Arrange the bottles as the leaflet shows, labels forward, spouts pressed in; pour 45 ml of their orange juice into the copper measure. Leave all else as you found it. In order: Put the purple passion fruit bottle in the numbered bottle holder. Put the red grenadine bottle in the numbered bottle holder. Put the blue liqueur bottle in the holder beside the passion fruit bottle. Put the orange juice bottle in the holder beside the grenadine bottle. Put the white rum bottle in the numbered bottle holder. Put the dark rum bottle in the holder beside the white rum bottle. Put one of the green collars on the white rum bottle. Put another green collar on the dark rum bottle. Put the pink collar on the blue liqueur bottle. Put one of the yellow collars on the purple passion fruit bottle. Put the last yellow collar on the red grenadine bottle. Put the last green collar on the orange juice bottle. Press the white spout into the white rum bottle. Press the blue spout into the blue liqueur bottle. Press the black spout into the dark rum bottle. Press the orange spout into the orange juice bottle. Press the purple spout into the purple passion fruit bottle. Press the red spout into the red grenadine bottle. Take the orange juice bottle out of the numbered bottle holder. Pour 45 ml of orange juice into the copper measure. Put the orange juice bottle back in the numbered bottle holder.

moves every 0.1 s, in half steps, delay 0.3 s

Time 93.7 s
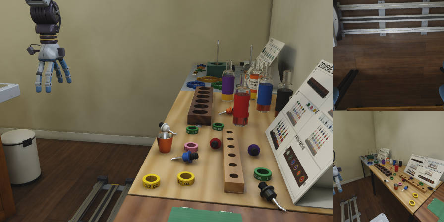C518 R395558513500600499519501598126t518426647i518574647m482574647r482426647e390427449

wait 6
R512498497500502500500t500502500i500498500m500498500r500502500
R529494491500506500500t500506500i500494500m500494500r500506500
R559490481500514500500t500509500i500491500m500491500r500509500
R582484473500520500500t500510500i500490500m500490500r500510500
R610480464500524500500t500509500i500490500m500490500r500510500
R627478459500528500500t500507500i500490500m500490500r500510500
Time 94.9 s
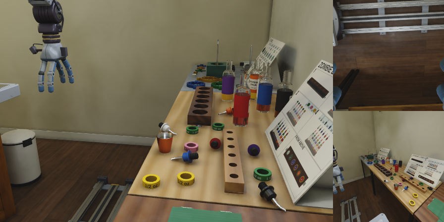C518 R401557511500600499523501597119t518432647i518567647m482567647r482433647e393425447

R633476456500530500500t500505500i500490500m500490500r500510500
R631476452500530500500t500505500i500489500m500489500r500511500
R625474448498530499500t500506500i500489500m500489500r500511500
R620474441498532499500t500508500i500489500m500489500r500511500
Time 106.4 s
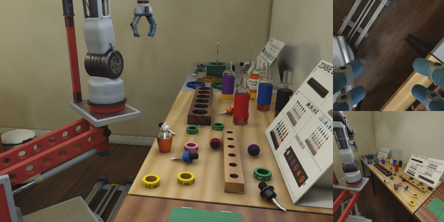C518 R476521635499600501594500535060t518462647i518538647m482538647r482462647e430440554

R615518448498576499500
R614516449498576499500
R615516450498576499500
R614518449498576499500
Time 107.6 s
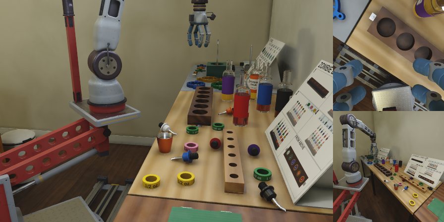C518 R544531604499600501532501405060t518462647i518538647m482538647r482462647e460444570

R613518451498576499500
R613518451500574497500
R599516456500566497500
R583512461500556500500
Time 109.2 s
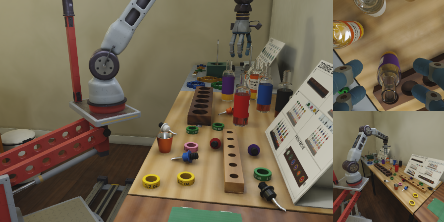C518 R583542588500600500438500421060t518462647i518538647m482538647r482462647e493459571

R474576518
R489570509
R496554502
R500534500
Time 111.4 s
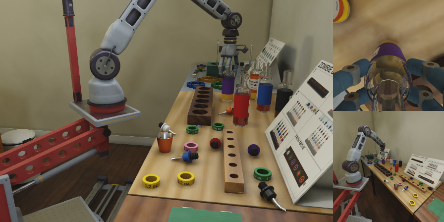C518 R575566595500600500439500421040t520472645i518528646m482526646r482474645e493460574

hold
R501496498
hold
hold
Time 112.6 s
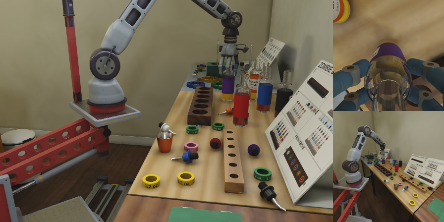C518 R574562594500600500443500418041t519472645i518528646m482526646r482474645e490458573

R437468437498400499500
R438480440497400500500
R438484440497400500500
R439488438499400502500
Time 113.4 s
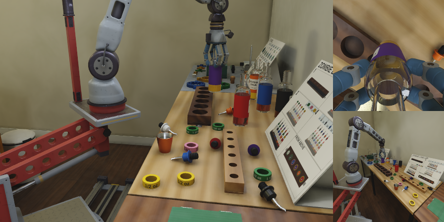C518 R551549571500600500561500421040t519472645i518528646m482526646r482474645e465445562

R461514459497438500500
R479516477499464502500
Ri501451472m501455475r501545475
R500498500500498500500
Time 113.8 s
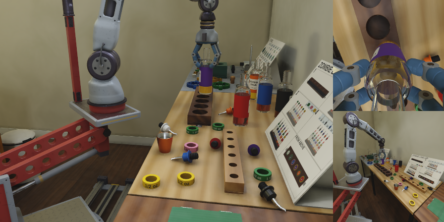C518 R540549558500600500596500472041t519472645i518528646m482526646r482474645e456443559

R500496500
hold
Ri501451472m501455475r501545475
Ri501451472m501455475r501545475
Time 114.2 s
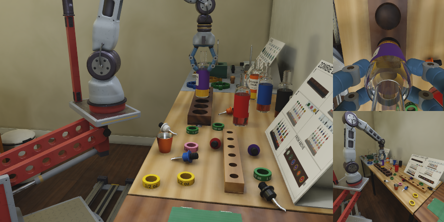C518 R538551557500600501598500482040t519472645i518528646m482526646r482474645e455443559

R500500500i501451472m501455475r501545476
Ri501451472m501455475r501545476
R500500500i501451472m501455475r501545476
Ri501451472m501455475r501545475
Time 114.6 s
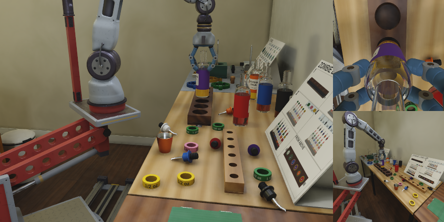C518 R538551556500600501598500482040t519472645i518528646m482526646r482474645e456443559

Ri501451472m501455475r501545475
Ri501451472m501455475r501545476
R502504501i501451472m501455475r501545476
R502518504i501451472m501455475r501545476
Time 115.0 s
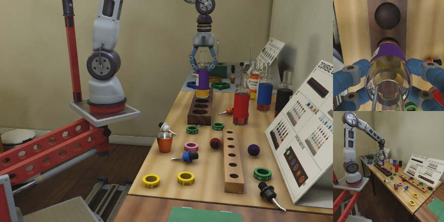C518 R538551556500600500598500482040t519472645i518528646m482526646r482474645e456443559

R502534504i501451472m502455475r502545476
R500544503i501451472m502455475r502545476
R499546502i502451472m502455475r502545476
R499538502i502451472m502455475r502545476
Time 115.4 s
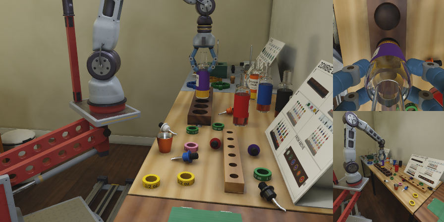C518 R539554557500600500598500482040t519472645i518528646m482526646r482474646e458443559

R498524499i502451472m502455475r502545476
Ri502451472m502455475r502545476
R500500500i502451472m502455475r502545476
Ri502451472m502455476r502545476
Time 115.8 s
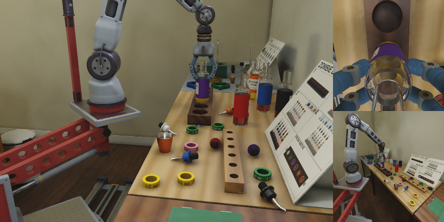C518 R538562557500600500598500482040t519472645i518528646m482526646r482474646e463444559

Ri502451472m502455476r502545476
R500500500t499526490i501461482m502464484r502536484
Rt500509498i501485497m501487497r501513497
R500498500t500499500i500500501m500500501r500500501
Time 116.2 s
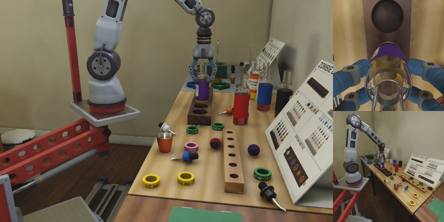C518 R538563557500600501598500482040t519472645i518528646m482526646r482474646e463444559

Ri500501500m500500499r500499500
Rm500500499
Rt500500499r500500499
Rt500498500i500501500m500501500r500498500
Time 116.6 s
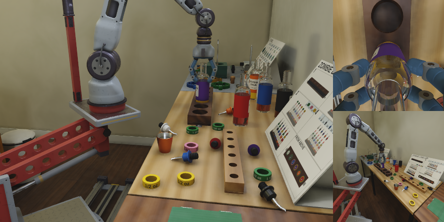C518 R539563557500600500598500482045t520470646i518530647m482528647r482471647e463444559

Rt500496500i500503500m500502500r500497500
Ri500503499m500503500
Rt500499500m500502500
Ri500501500m500503500r500498500
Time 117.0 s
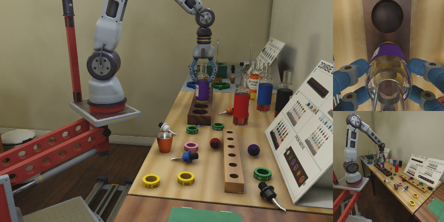C518 R538563557500600501598500482048t520468646i518532647m482530646r482470646e463444559

Rt499500500
Rt499500501r500498501
Rt499499501m500502501
hold
hold
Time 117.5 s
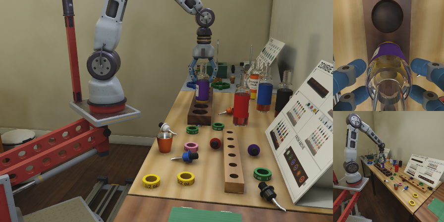C518 R538563557500600501598500482053t518466646i518535646m482534646r482466647e463444559

R500488500t500497500i500503500m500503500r500496500
R500472500t500496500
R500444500t500497500i500503500
R501420498
R506402492500498500500m500501500
R513400482500494500500
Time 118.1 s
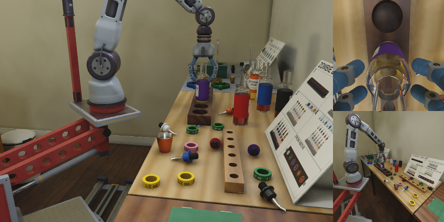C518 R538559557500600501598500482058t518463647i518537646m482537647r482463647e459444559

R530412462499488502500
R548432441499482502500
R564468426499478502500
R572498419500478500500
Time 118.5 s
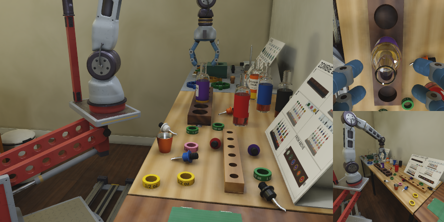C518 R540540555501600501599500485060t518462647i518538646m482538647r482462647e453442558

R576522417500478500500
R575526414498478499500
R571524420498476499500
R561516430498478499500
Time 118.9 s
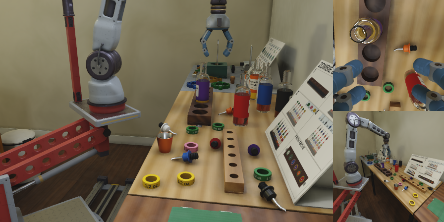C518 R553535540500600501600500499060t518462647i518538646m482538647r482462647e466446553

R536508457498486499500
hold
R500500500
hold
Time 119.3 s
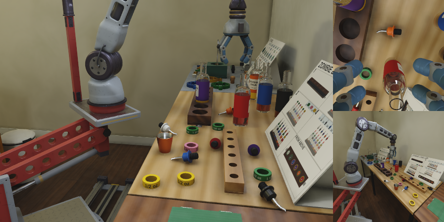C518 R567539525500600501599500515060t518462647i518538646m482538647r482462647e479452547

hold
R503510490500510500500
R505524476500522500500
R507546456500540500500
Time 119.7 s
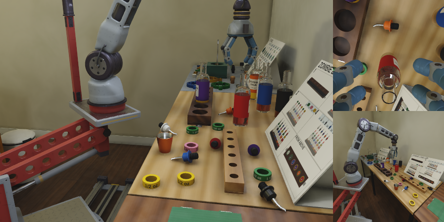C518 R567539524500600500599500515060t518462647i518538646m482538647r482462647e479452547

R508560441500552500500
R508574441500552500500
R507574453500542500500
R504572474500526500500
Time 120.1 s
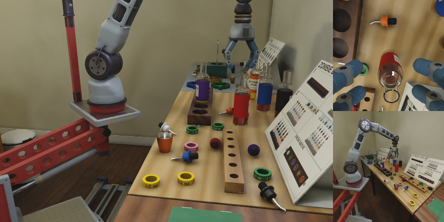C518 R568545518500600500600500496060t518462647i518538646m482538647r482462647e484454543

R502566487
R500552497498502499500
R500534500t500502500i500498500m500498500r500502500
R500516500t500505500i500495500m500495500r500505500
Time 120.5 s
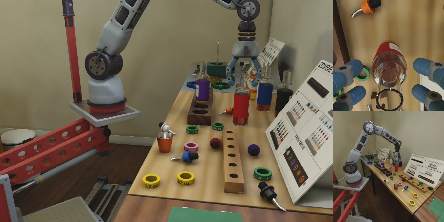C518 R570560510499600500596501471060t518462647i518538646m482538647r482462647e490459539

Rt500508500i500492500m500491500r500509500
Rt500510500i500490500m500489500r500511500
Rt500505499i500493499m500493499r500507499
Rt500516496i500478494m500478493r500522493
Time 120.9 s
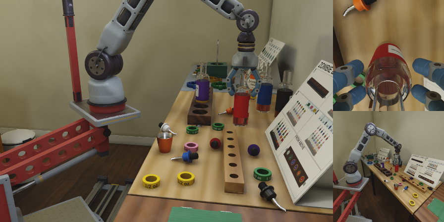C518 R570566510500600500596500471054t518465647i518535646m482535647r482465647e491460538

Rt500529488i500460482m500460481r500540481
Rt500536483i500452474m500452473r500548473
hold
Ri500453474r500546475
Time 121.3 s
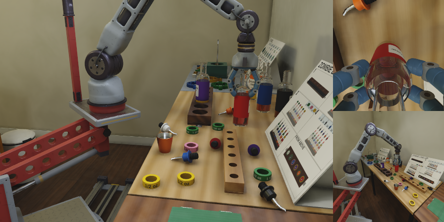C518 R570566510500600500596500471041t519471646i518528646m482528646r482472646e491460538

Rt499533485r500545475
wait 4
R500496500
hold
hold
hold
R494468501500490500500
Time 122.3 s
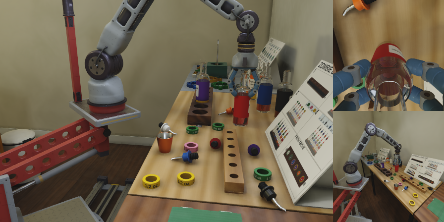C518 R570566510500600500596500471040t519473645i518528646m482528646r482474646e491460538

R488442503500474500500
R472442507500444500500
R460466511500418500500
R452478512500404500500
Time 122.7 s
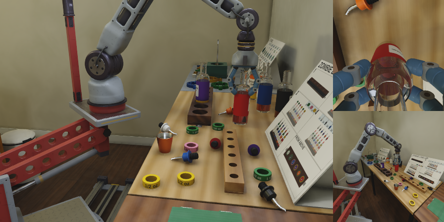C518 R568561510500600500598500478040t519473645i518528646m482528646r482474646e488458539

R452480512500400500500
R452484512500398500500
R452484512500398500500
R452484512499398502500
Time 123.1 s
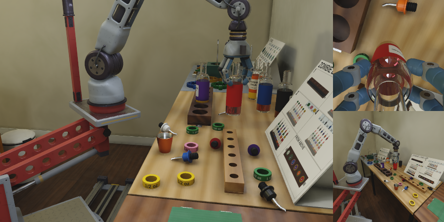C518 R560555512500600500592500539040t519473645i518528646m482528646r482474646e480452542

R452484512499398502500
R451484513499398502500
R451484513500398500500
R452482512500398500500
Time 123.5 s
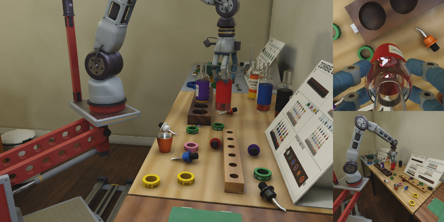C518 R550553515500600500544500590040t519473645i518528646m482528646r482474646e471448545

R452482512500398500500
R452484512500398500500
R453486513500402500500
R461500509500418500500
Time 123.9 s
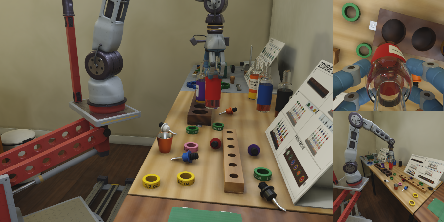C518 R540550517500600501474500597040t519473645i518528646m482528646r482474646e462445548

R470512508499438502500
R483514503499464502500
Ri501452473m501453474r501545476
hold
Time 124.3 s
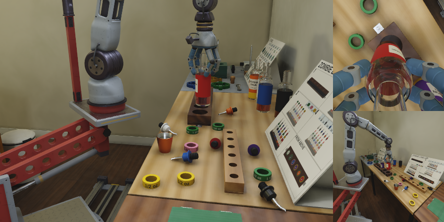C518 R532550519500600501426499567040t519473645i518528646m482528646r482474646e455443550

R500498500
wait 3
R500500500
hold
hold
